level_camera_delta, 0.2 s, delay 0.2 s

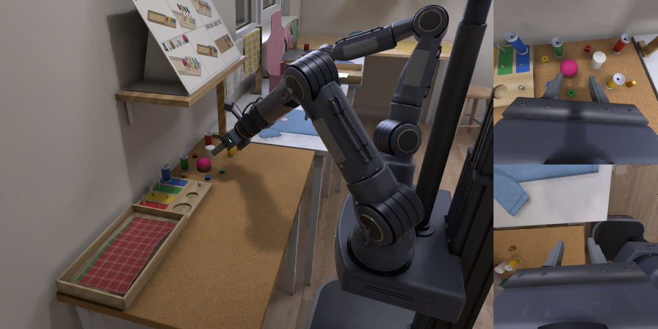R 239 513 1230, -9 100 3, 95 9 -29, 46. L -97 557 1082, -63 68 37, 51 0 86, 50. Base. Camera 1405, -1 50 87, 100 1 0

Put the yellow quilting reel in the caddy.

R500500500 L554501542500511500500 B500500500
